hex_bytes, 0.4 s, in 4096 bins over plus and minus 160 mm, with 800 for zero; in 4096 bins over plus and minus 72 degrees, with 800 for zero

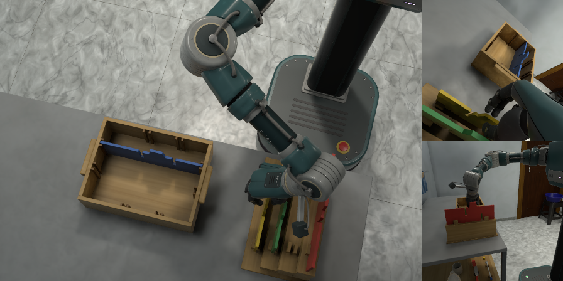R 121 1208 281, 12 99 -3, -96 12 24, 15, tips 15 32 125, 24 62 126, 7 62 126, -10 40 66, -22 39 59. Base. Camera 1319, 0 94 33, 100 0 0

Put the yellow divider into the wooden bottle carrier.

800800800800800800F5D7FF84F7FF8007B68018017A9800800800800800800800800800800
